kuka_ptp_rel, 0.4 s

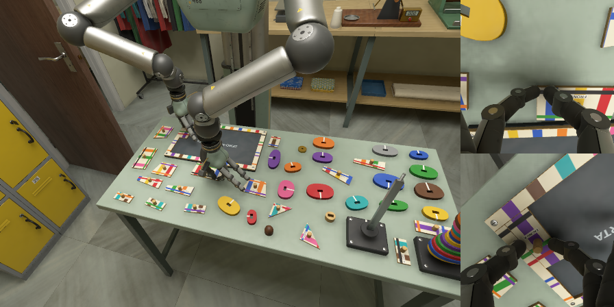R joints 76 26 -124 125 -63 -33 120, 275 -125 815, 0 -1 -100, 42 91 -1, 25, tips 0 -23 145, 23 94 137, 0 21 147, -23 94 137. L joints 75 26 -109 93 -64 -15 -114, 470 122 806, 1 0 -100, 0 -100 0, 3, tips 0 16 145, 23 -102 130, 0 -4 146, -23 -102 130. Torso joints 821. Base. Camera 926 450 1478, -61 -35 -71, -42 90 -10

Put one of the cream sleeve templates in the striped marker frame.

R: PTP_REL {A1 2.48, A2 0.76, A3 1.55, A4 2.09, A5 -2.14, A6 2.34, A7 1.65}
R: GRIP(26.2)
R: SET_index({index_x 0.0, index_y 6.1, index_z -5.7})
R: SET_middle({middle_x 0.0, middle_y 0.9, middle_z 0.0})
R: SET_ring({ring_x 0.0, ring_y 6.1, ring_z -5.7})
L: PTP_REL {A1 1.93, A2 0.92, A3 1.13, A4 2.87, A5 -2.40, A6 0.75, A7 2.00}
L: GRIP(23.0)
L: SET_thumb({thumb_x 0.0, thumb_y 6.9, thumb_z -0.2})
L: SET_middle({middle_x 0.0, middle_y -16.0, middle_z 0.6})
